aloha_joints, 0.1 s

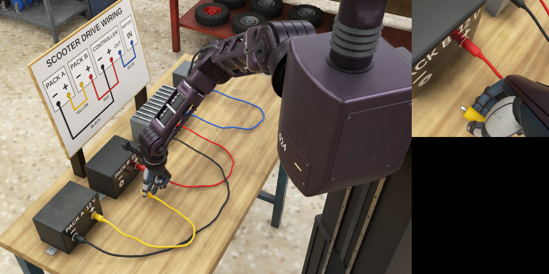R joints 8 58 -52 75 -127 47 -24, 328 -392 42, 46 35 -82, -57 -59 -57, 11, tips 13 28 104, 20 52 105, 5 52 105, -8 35 47, -18 35 43. Torso joints 921. Base. Camera 421 492 1072, -21 -70 -68, -96 29 0
[0.146, 1.005, -0.908, 1.316, -2.210, 0.819, -0.412, 0.14, 0.013, 0.028, 0.104, 0.020, 0.052, 0.105, 0.005, 0.052, 0.105, -0.008, 0.035, 0.047, -0.018, 0.035, 0.043, 0.921, 0.000, 0.000, 0.000]

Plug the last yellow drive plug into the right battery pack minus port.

[0.246, 0.959, -0.904, 1.133, -2.051, 0.854, -0.627, 0.00, 0.014, 0.039, 0.101, 0.019, 0.045, 0.103, 0.005, 0.047, 0.103, -0.008, 0.035, 0.048, -0.018, 0.035, 0.043, 0.921, 0.000, 0.000, 0.000]
